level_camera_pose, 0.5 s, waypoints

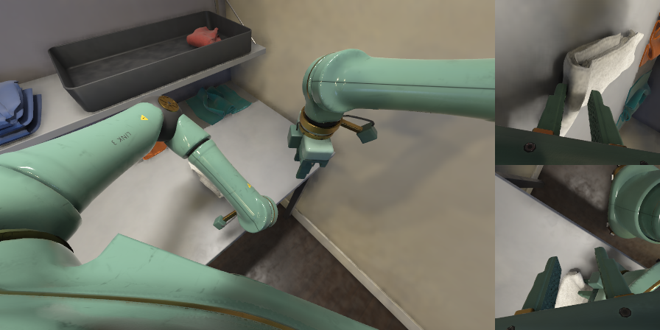R 127 351 249, 0 100 0, -7 0 -100, 41. L -59 531 283, -39 65 65, -33 -76 56, 26. Base. Head 17 54. Camera 565, 0 81 58, 100 0 0
R532588312500600500493500400041 L485633321461565565467424556026 B500500500 E500500

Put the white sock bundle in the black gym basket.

L490624313461565565467424556026
